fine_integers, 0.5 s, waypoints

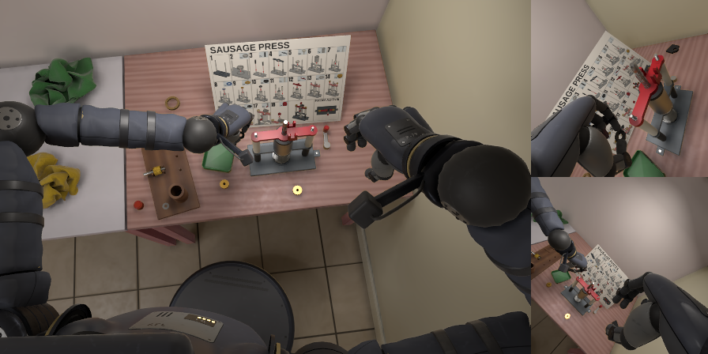R 401 -240 1351, 0 0 -100, 88 48 0, 33, tips 15 23 125, 24 71 125, 6 71 125, -10 41 66, -22 39 59. L 550 -5 987, -1 0 -100, -91 42 1, 7, tips 18 -31 107, 18 -60 108, 6 -45 63, -10 -42 56, -22 -42 51. Base. Camera 208 -124 1869, 26 4 -96, 15 -99 0
40106,-24039,135085,-16010,-27002,34,3275,1495,2307,12463,2401,7082,12527,606,7082,12545,-982,4055,6575,-2154,3898,5931,54973,-548,98670,16911,-26417,-87,659,1791,-3095,10690,1797,-6040,10823,647,-4467,6319,-1007,-4211,5608,-2205,-4222,5092,0,0,0

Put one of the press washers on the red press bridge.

40095,-24014,135145,-16005,-26994,-6,3271,1505,2242,12463,2416,7170,12537,602,7109,12542,-986,4051,6547,-2132,3900,5944,56255,-4248,99727,16940,-26431,-36,0,1824,-3566,10333,1921,-5322,10466,648,-4469,6310,-1018,-4231,5596,-2155,-4181,5117,0,0,1
